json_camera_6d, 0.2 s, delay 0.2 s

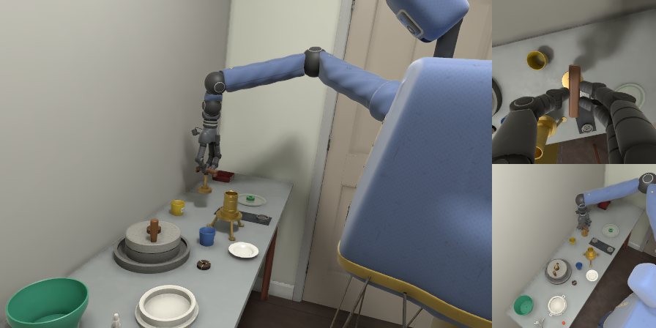R -167 16 1427, -11 95 29, 50 -19 84, 13, tips 0 -18 175, 15 17 178, -15 19 177. Base. Camera 579, 11 -96 -25
{"arm": {"position": [-0.167, 0.016, 1.427], "rotation": [-0.856, -0.238, 0.458, 0.504, -0.194, 0.841], "gripper": 0.013, "thumb": [0.000, -0.018, 0.175], "index": [0.015, 0.017, 0.178], "middle": [-0.015, 0.019, 0.177]}, "base": [0.000, 0.000, 0.000]}

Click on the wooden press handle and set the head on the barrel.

{"arm": {"position": [-0.116, -0.013, 1.345], "rotation": [-0.992, -0.126, -0.009, 0.026, -0.275, 0.961], "gripper": 0.001, "thumb": [0.000, 0.009, 0.162], "index": [0.015, -0.007, 0.167], "middle": [-0.015, -0.003, 0.168]}, "base": [0.000, 0.000, 0.000]}
